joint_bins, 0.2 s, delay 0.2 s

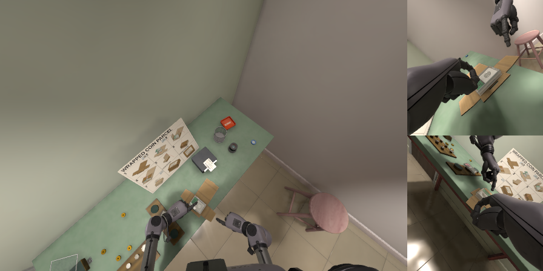R joints -46 -1 104 52 -50 -97, 70 -135 891, 4 9 -99, 45 89 10, 0, tips 33 78 94, 26 110 121, 5 40 64, -11 38 58, -27 36 55. L joints -35 0 97 69 -51 -101, 167 98 897, 17 -29 -94, -47 81 -34, 0, tips 33 -78 94, 26 -110 121, 5 -41 64, -11 -37 59, -27 -36 55. Torso joints 744. Base. Camera 219 -6 1834, 40 -4 -91, -9 -100 0

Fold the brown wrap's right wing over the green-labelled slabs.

134 128 117 132 131 123 0 128 128 128 128 128 128 128 128 128 128 128 128 128 128 128 134 130 114 137 130 117 0 128 128 128 128 128 128 128 128 128 128 128 128 128 128 128 128 128 128 128
